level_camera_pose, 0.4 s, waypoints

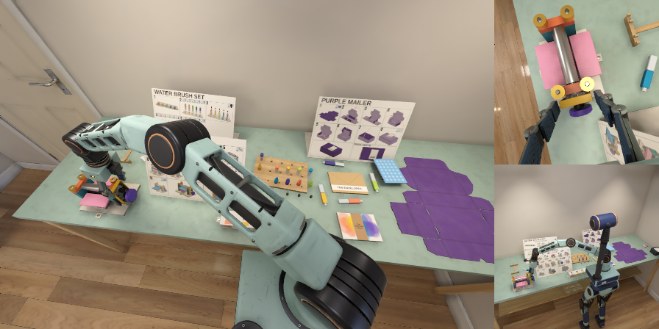R -516 628 368, -26 96 4, 12 -1 99, 70. Base. Head 6 53. Camera 754, 0 80 60, 100 0 0
R371657342474596504512499599070 B500500500 E500500

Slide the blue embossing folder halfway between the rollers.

R372651342474596504512499599110
